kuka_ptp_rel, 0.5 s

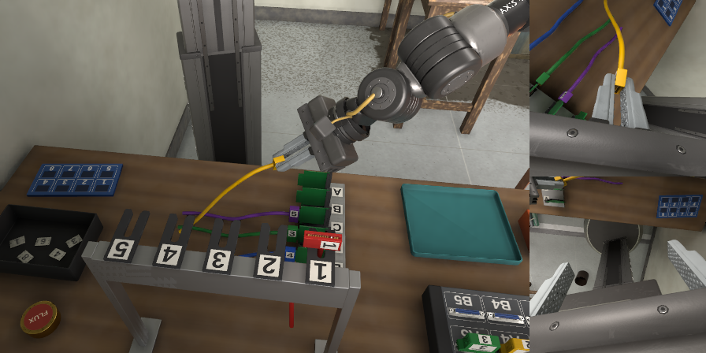R joints 136 21 -78 136 -72 48 -142, 300 -111 506, 0 0 -100, 0 -100 0, 110. L joints 74 34 -99 109 -41 9 -93, 415 44 163, -23 -67 -71, -91 -12 41, 9. Torso joints 840. Camera 882 -88 660, -65 14 -74, 21 98 0

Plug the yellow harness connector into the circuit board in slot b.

L: PTP_REL {A1 -4.82, A2 -0.14, A3 -7.75, A4 -4.10, A5 7.80, A6 -1.29, A7 -37.79}
L: GRIP(0.0)
